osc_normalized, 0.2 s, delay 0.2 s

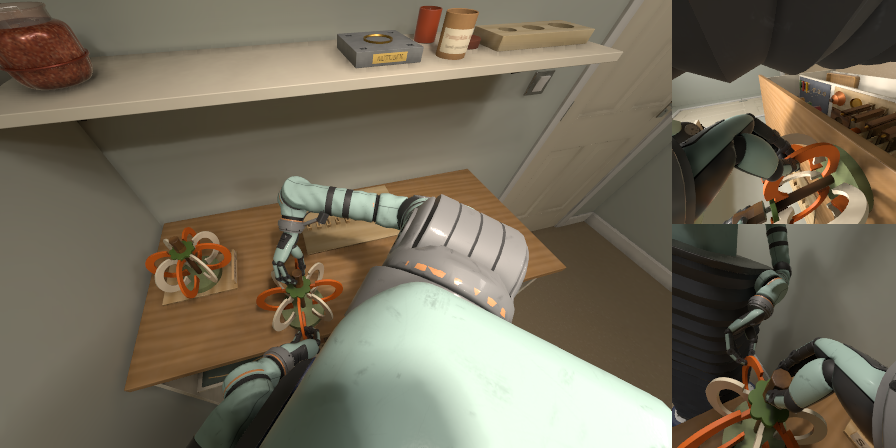R 284 -272 194, -45 12 -89, 16 99 5, 18, tips 12 21 104, 18 51 105, 4 53 105. L 206 -192 115, 52 -52 -68, 72 69 2, 1, tips 13 -30 105, 17 -44 105, 5 -43 105. Base. Head -57 49. Camera 34 -68 750, 36 -55 -76, -84 -55 0

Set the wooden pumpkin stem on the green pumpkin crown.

[-0.003, 0.011, -0.001, -0.052, -0.008, 0.014, 0.92, 0.002, -0.011, 0.006, 0.000, 0.013, 0.000, 0.000, 0.000, 0.000, 0.000, 0.000, 0.000, 0.000, 0.000, 0.000, 1.00, 0.000, 0.000, 0.000, 0.000, 0.000, 0.000, 0.000, 0.000, 0.000, 0.000, 0.000, 0.000, 0.000, 0.000]
